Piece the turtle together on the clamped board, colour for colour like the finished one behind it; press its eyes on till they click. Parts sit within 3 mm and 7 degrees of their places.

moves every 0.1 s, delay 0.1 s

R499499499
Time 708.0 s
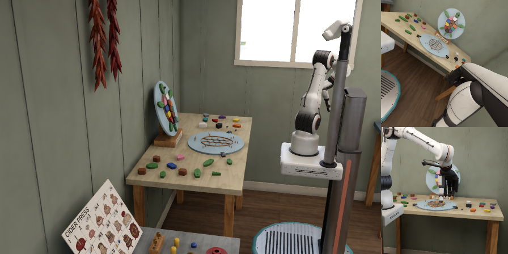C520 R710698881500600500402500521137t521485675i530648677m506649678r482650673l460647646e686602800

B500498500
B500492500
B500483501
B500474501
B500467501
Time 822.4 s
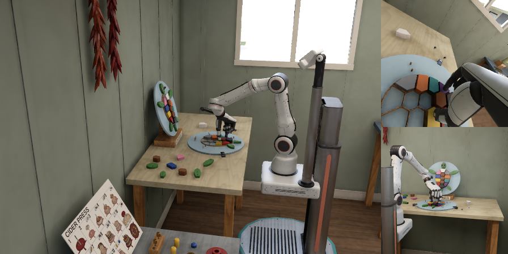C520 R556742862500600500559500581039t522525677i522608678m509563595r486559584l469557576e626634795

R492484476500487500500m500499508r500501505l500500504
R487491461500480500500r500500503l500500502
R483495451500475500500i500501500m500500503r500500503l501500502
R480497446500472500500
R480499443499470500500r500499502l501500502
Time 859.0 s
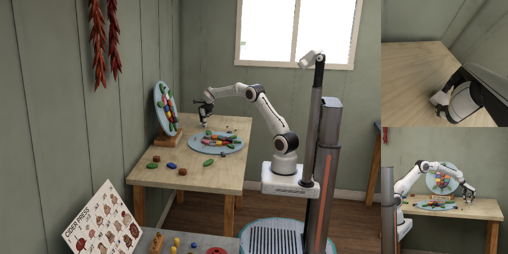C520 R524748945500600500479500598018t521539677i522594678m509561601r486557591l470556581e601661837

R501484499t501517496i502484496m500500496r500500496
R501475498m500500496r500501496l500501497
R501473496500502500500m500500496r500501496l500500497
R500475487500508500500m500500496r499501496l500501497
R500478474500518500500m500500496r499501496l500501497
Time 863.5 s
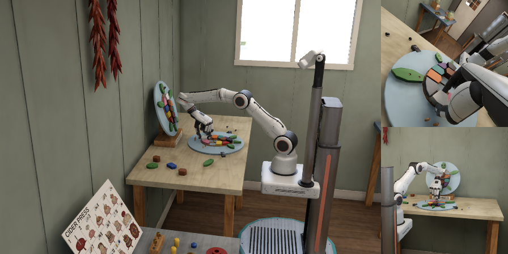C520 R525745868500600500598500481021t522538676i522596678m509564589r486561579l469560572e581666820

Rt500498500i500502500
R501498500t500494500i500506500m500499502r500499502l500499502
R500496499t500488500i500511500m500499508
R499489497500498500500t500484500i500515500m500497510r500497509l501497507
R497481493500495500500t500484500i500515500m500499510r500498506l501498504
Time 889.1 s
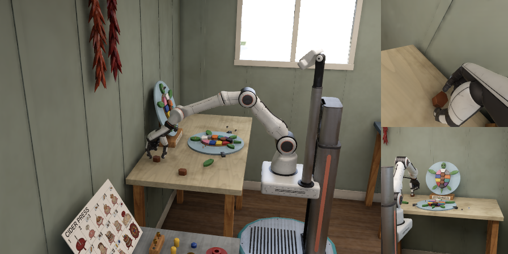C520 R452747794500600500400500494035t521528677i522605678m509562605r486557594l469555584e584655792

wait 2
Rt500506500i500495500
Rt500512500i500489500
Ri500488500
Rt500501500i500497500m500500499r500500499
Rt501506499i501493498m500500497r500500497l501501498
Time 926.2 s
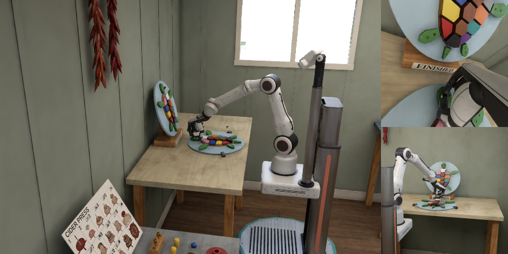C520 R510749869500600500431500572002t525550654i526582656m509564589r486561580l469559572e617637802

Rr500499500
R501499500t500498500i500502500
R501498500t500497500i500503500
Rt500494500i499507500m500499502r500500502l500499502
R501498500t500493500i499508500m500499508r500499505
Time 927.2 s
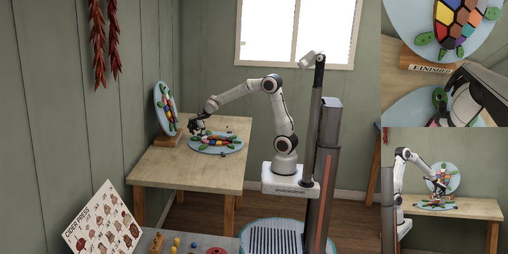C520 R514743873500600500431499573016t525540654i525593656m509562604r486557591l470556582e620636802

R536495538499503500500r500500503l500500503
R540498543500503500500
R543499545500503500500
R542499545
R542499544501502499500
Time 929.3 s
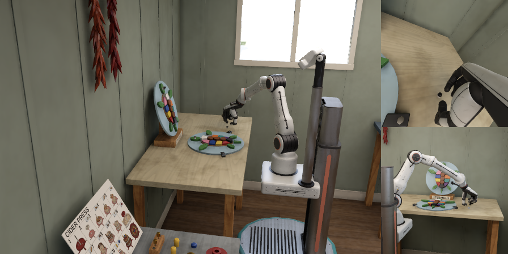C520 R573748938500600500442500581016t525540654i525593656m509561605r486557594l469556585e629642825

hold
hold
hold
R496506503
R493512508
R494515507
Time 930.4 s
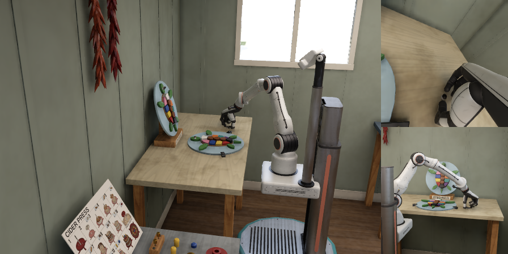C520 R570757941500600500442500581015t525540654i525592656m509561605r486557594l469556585e626646831

R501502498
Ri499500501
Rt500503500i500498501
R501501498t500505500i500496501
R501500498
Ri501496500
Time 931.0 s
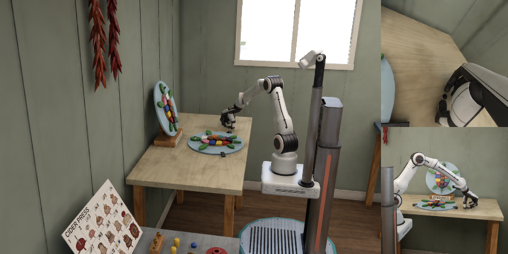C520 R570757941500600500442499581012t525543654i525591656m509561605r486557594l469556585e626646831

Rt500502500i501495500
hold
Rt500502501i500496501
Rt500503501i500496501
Rt500504500i500496501
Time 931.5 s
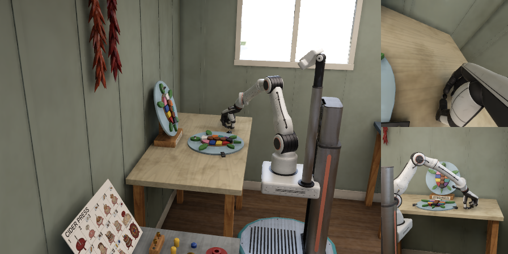C520 R570757941500600500442500581005t525547655i526584656m509561605r486557594l469556585e626646831

Rt499504499i500495500
Rt500500499i500499500
Rt500502498i500498498m500500498r500500497l501500498
Rt501504498i501497498m500500495r500500496l501501496
Rr500500496
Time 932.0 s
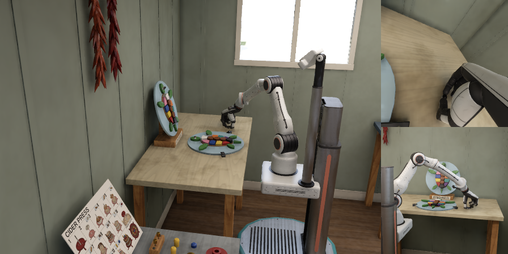C520 R570757941500600500442500581002t524548655i526582656m509561604r486557593l470556584e626646831

R500498499i501496499m500500495r500500496l501501496
R500493499i500496499m500500496r500500496l501501497
R500486499m500500496r500501496l501501497
R500480499m500500496r500501496l500501497
R500479499t501504499m500500496r500501496l500500497
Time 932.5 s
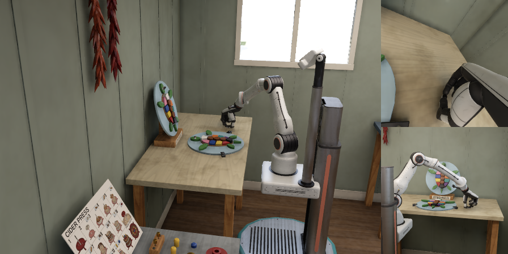C520 R570755940500600500442500581001t524549654i526581656m509562597r486557586l470557578e627645830

R497479496500498500500m500500496r499501496l500501497
R493479492500495500500m500501496r499501496l500501497
R484481482500489500500
R475486473499483500500m500502498r500502498l500501498
R467492465499479500500
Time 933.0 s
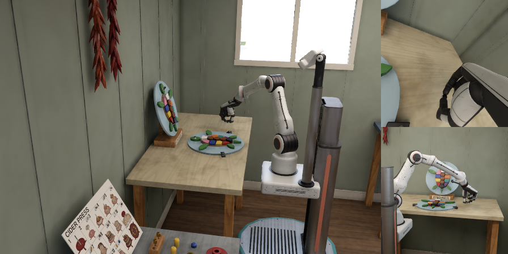C520 R565743935500600500432500574002t525549655i526581656m509563590r486559580l469559573e627642824

R462496459500475501500
R461499457500474501500
R460499457499473501500
R459500457499473501500
R459500456499473501500
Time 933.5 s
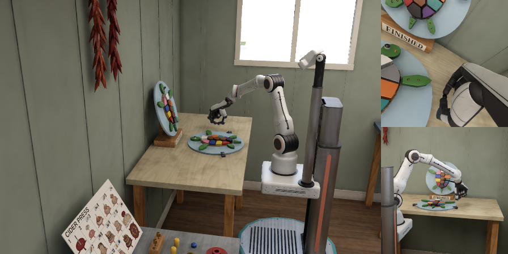C520 R544742913500600501406500534002t525549655i526581656m509564589r486560580l469560572e623641821

R459500456498474501500
R459500456498473501500
R460500457499473501500
R461501459499475501500
R464503462498477501500
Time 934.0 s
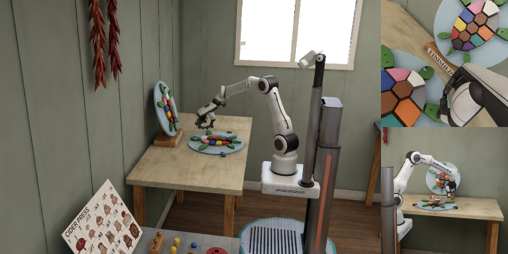C520 R522742889500600501401500484002t525549655i526581656m509564589r486560580l469560572e614645823

R469505467498480501500
R479508476499486501500
R488510485499491501500
R495507493
hold
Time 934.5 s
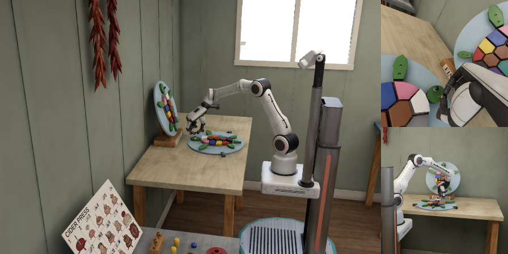C520 R509746876500600500410500457002t525549655i526581656m509564589r486560580l469560572e606650825

hold
hold
hold
hold
R501499500
R502499500
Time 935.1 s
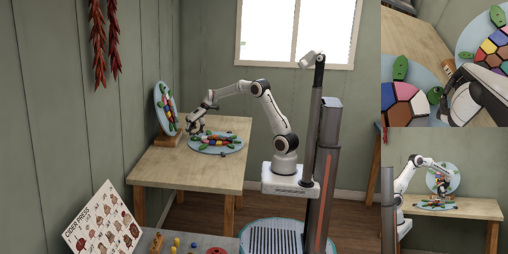C520 R509746876499600500410499457002t525549655i526581656m509564589r486560580l469560572e606650825

hold
hold
hold
R503499497
R505500495
R504502496
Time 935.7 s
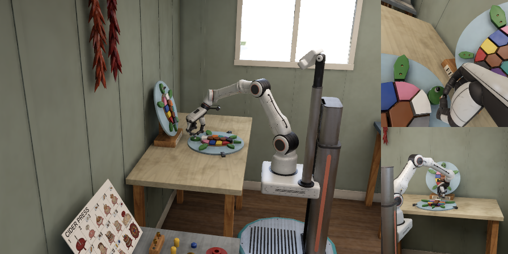C520 R510746875499600500410499457002t525549655i526581656m509564589r486560580l469560572e606649825

R502505498
R501504499
hold
hold
R501496500
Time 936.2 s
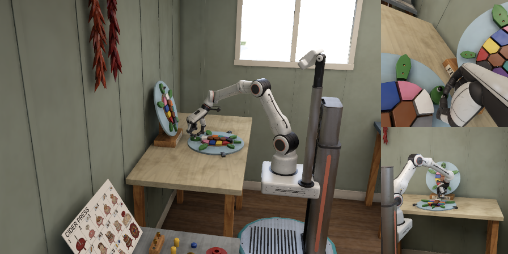C520 R511748875499600500410499457002t525549655i526581656m509564589r486560580l469560572e607649825

R501493500
R500493499
hold
hold
hold
R500502500
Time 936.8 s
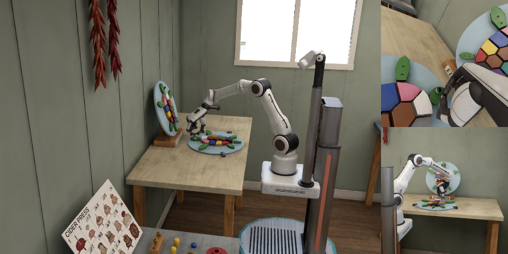C520 R511746875499600500410499457002t525549655i526581656m509564589r486560580l469560572e607649824

R500505500
R500506500
R501506499
hold
hold
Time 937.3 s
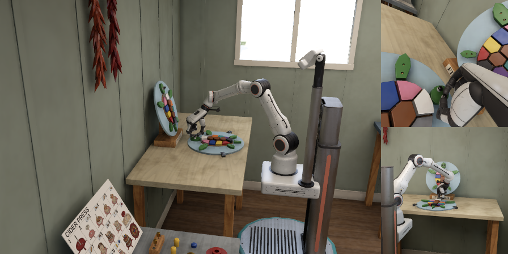C520 R510749875499600499410499457002t525549655i526581656m509564589r486560580l469560572e606649825

hold
R501499500t500503499r500501500
R501500500t500501500i500499500
Rt500499500i500501500r500499500
R501498499t500499500i500501500r500499500
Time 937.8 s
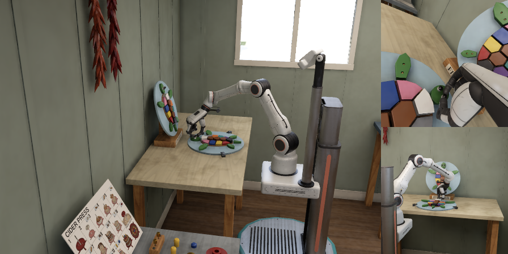C520 R510749875499600500410499457003t525549655i526582657m509564589r486561580l469560572e606649825

Rt500498500i500502500
Rt501497500i500502500
R501498500t500494500i499507500m500499502r500500502l500499502
R501496500t499490501i498511500m500499508r500499503
R500491499t498489500i498513500m500497510r500498508l501497507
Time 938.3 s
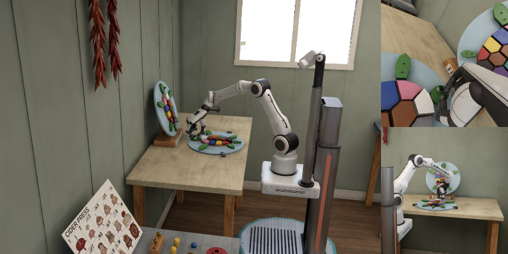C520 R510748875499600500410499457014t524542655i525590657m509563592r486559582l469559574e606649825

R500486499m500499510l501498504
R501481499m500500508l501498507
R502478499t500499500r499500503l501499506
R501479500r499500503
R500483500m500500501r500500503
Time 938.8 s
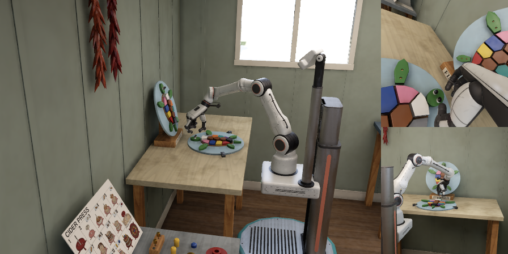C520 R510740875499600500410499457025t523534655i523599657m509562604r486557590l470556583e608648823

R501491499r500500503l500500501
Rr500500503
hold
hold
Rt506503501i500505502m500500502
Rt536521503i499525510m499499521r500499507l501500502
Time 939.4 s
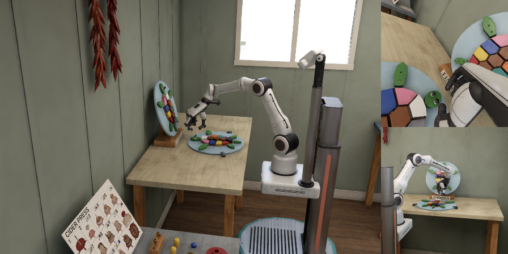C520 R510737875499600500410499457025t523534655i523599657m509562605r486557594l469556584e608647823

Rt562548492i502561507m496540564r498512549l499501523
Rt561571472i509585486m496615561r492572576l490531557
Rt529580455i514571472m499642516r490634541l476590551
Rt498565455i512537476m501602477r493622496l475608512
Rt484537475i506513487l481575482
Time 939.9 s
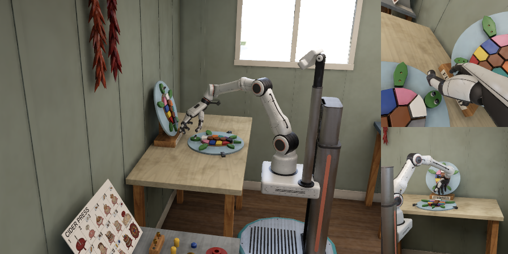C520 R510737875499600499410499457051t599622622i534697645m505691666r477663667l452619649e608647823

Rt488513491i500499502m500508494l495523487
Rt495490510i491469527m499469519r500491506l498503497
Rt491469519i487422543m499402522r502433523l502477513
Rt476450518i489386531m502365473r507376492l516419511
Rt458440501i496409510m504397434r509387444l525396470
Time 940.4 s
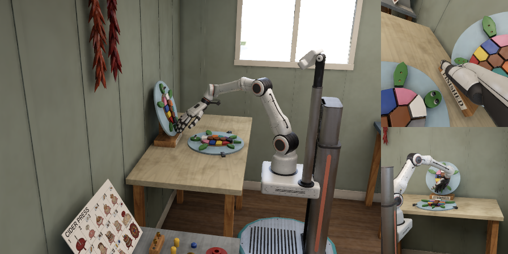C520 R510737875499600500410499457000t577623622i525645678m505634678r478647670l444649640e608647823

Rt459449491i501453497m504458439r507440430l519425444
Rt475472491i501488497l513476453
Rt490490495i500497499m500499493l504498482
Rt498497498i500494498m500500497r500500493l502500492
R501501500t498498498i501495499l500501494
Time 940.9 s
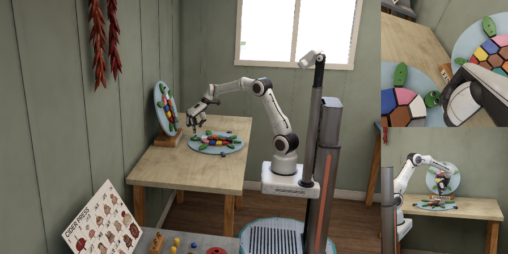C520 R510737875499600500410499457000t533565616i524574679m509562608r486557599l468554590e608647823

R502504501t498498498
R503507501i500499500
R502508500t498499499
R501508499t499500500
R501508499
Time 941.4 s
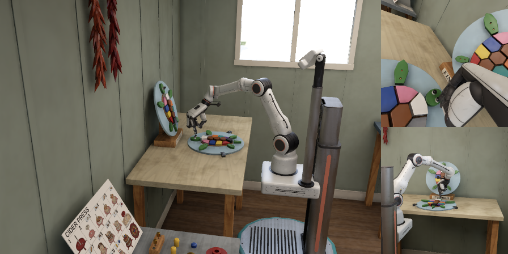C520 R511740875499600500410499457000t531563614i524568677m509562606r486557594l468555584e608648823

R502510499
R502514499
R503516500
R503520500i499504501
R503523500
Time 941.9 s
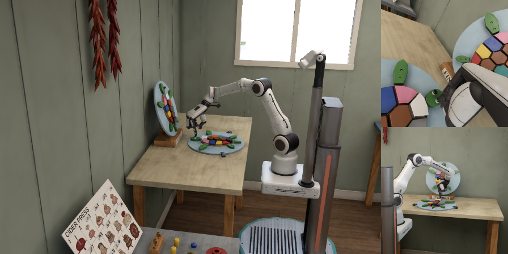C520 R510741875498600499410498457000t530562614i525565676m509562606r486557594l468555584e608648824

R504527500
R505528501i499505502
R505528501i498510503
Ri499507502
hold
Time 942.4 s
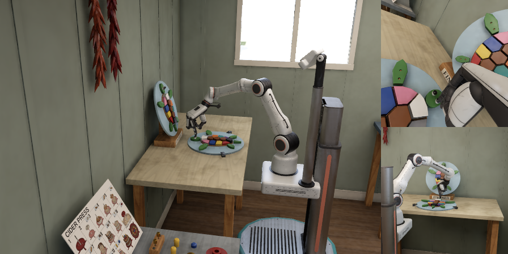C520 R510741875497600499410497457000t530561614i525563675m509562606r486557594l468555584e607648824

Ri499508503
R505523501i499506502
R505515501i498509503
R505507501i498511503
R504497501i498510503
R502490497
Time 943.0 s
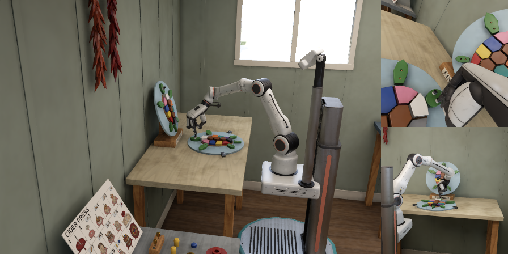C520 R511740875499600499410498457000t530563614i524570677m509562606r486557594l468555584e608648824

R499485492i500499500
R499488487i501494498
R498497484i501494498
R498504486i501496499
R500509492i500498500
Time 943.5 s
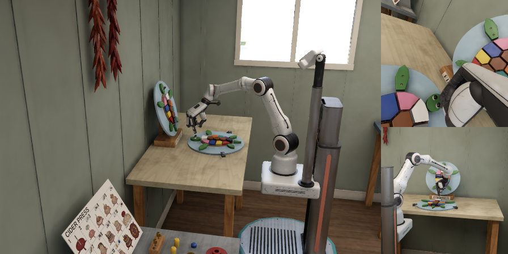C520 R510737870499600500410499457000t530563614i524569677m509562606r486557594l468555584e609645820

R501509498i500499500
R501510500
R501510500
R501512500
R502516500
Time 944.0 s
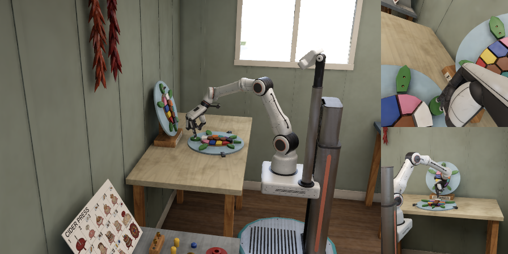C520 R509740868498600500410498457000t530563614i525566676m509562606r486557594l468555584e609646820

R503520500i499503501
R504524501i499504501
R504528501i499506502
R504529501i499506502
Ri499506502
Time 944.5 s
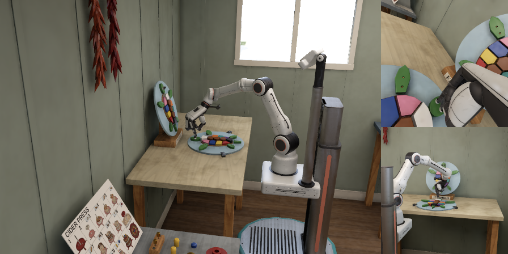C520 R509741868497600499410497457000t530562614i525563675m509562606r486557594l468555584e608646820

hold
hold
R505521501i499507503
R505513501i499508503
R504504501i498510503
R504494501i498509503
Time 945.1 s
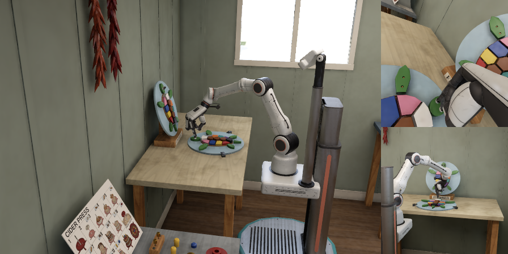C520 R509740868499600499410498457000t530563614i525567676m509562606r486557594l468555584e609646820

R504476500i498508502
R506458499i500500501
R514449497i501496499
R522449495i501495499
R526452495i501496499
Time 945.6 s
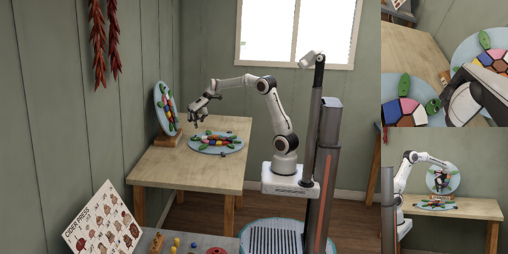C520 R515720868499600500410499457000t530563614i524570678m509562606r486557594l468555584e616641814

R526459495
R521469496
R515479497
R508490498
R503497499
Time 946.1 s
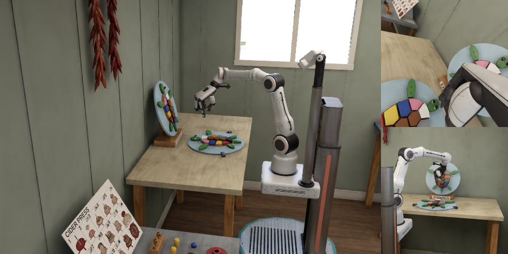C520 R524705866498600500410499457000t530563614i525568677m509562606r486557594l468555584e622637809

hold
hold
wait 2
Rt500500503i499505502
Rt498498525i498524506m499501516r500499506l500499502
Rt495474554i500551506m497520549r499501533l501496521
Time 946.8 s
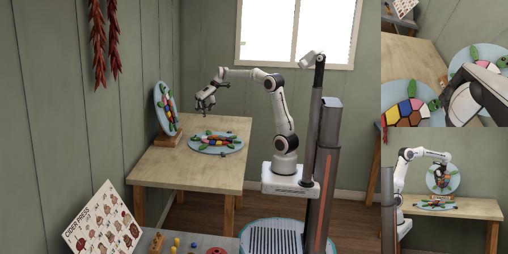C520 R525705866499600500410499457000t530563617i524571678m509562607r486557594l468555584e622637809

Rt493442556i502562500m497551565r497538570l498514555
Rt494429531i506553494m498581548r496575567l491560565
Rt497452507i506530494m500555521r498586536l491587537
Rt499478498m500531501r500545509l496565506
Rt499492498i501503499m500513499r500519498l500531492
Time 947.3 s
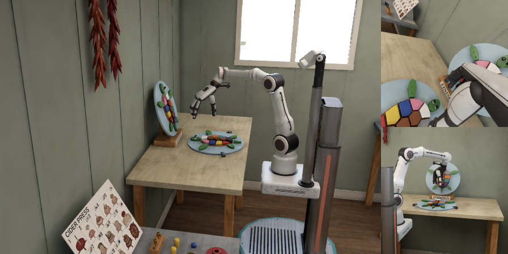C520 R524705866499600500410499457128t522492677i529646678m506636679r482627674l461612657e622637810

Rt500496499r500509498l500514493
hold
hold
Rr500501500
hold
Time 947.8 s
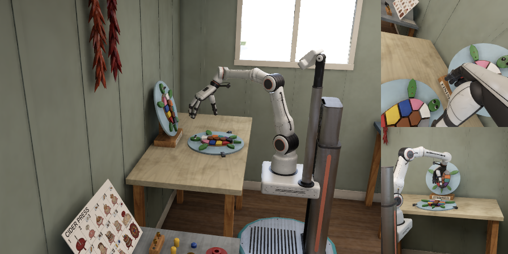C520 R525705866499600500410499457137t522484675i530648677m506649678r482649672l461645647e622637809

hold
hold
hold
hold
hold
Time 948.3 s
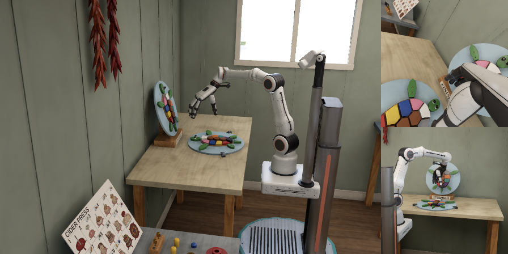C520 R525705866499600500410499457137t522484675i530648677m506649678r482650672l461645647e622637809

hold
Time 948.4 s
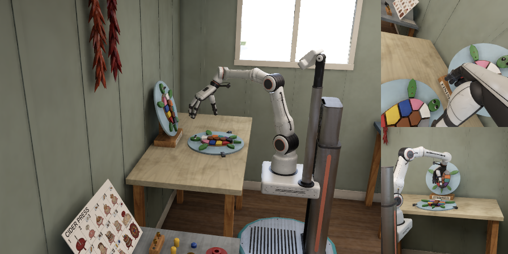C520 R525705866499600500410499457137t522484675i530648677m506649678r482650672l461645647e622637809

hold
hold
hold
hold
hold
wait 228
done
